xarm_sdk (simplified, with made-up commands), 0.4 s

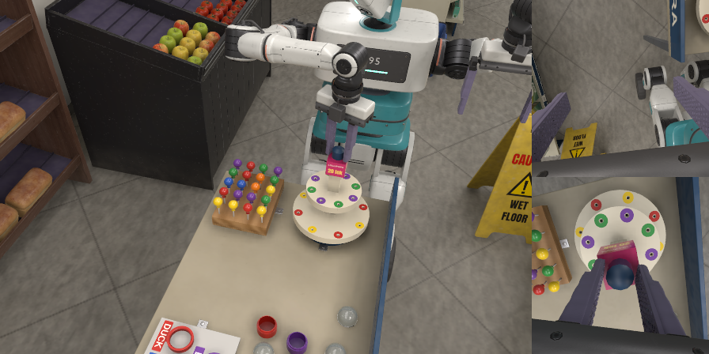R 436 -37 236, 0 0 -100, 37 93 0, 39. L 340 300 353, 0 0 -100, 0 -100 0, 128. Base. Camera 1386 25 1027, -71 -19 -68, -25 97 0
right.set_servo_cartesian([436.0, -36.7, 236.2, 179.9, 0.0, 158.2])
right.set_gripper_position(256)
left.set_servo_cartesian([340.0, 299.6, 353.2, 180.0, 0.0, 0.1])
left.set_gripper_position(850)
base.move(0.0, 0.0, 0.0)

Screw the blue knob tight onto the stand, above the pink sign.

right.set_servo_cartesian([436.0, -36.7, 236.2, 179.8, 0.0, 201.8])
left.set_servo_cartesian([340.0, 299.6, 353.1, 180.0, 0.0, 0.1])
base.move(0.0, 0.1, 0.0)
